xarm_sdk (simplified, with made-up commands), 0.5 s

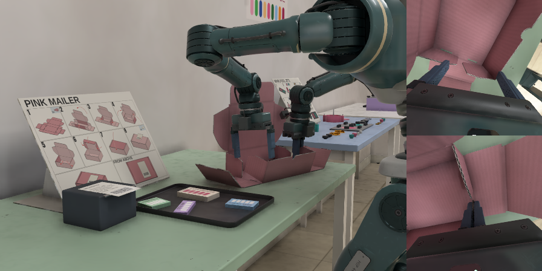R 418 -121 41, 6 0 -100, -2 -100 0, 3. L 409 101 82, -10 -3 -100, -98 -18 10, 109. Base. Camera -505 1108 326, 74 -66 -14, -66 -75 -1
right.set_servo_cartesian([418.4, -120.8, 41.1, -179.9, -3.4, -1.0])
right.set_gripper_position(23)
left.set_servo_cartesian([409.4, 100.9, 82.4, 174.3, -0.5, -79.7])
left.set_gripper_position(843)
base.move(0.0, 0.0, 0.0)

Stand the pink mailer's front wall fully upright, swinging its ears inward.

right.set_servo_cartesian([432.5, -119.9, 9.4, -179.8, -4.2, -1.3])
right.set_gripper_position(3)
left.set_servo_cartesian([407.6, 102.0, 69.3, 176.1, -0.3, -79.8])
left.set_gripper_position(850)
base.move(-0.1, 0.1, 0.0)
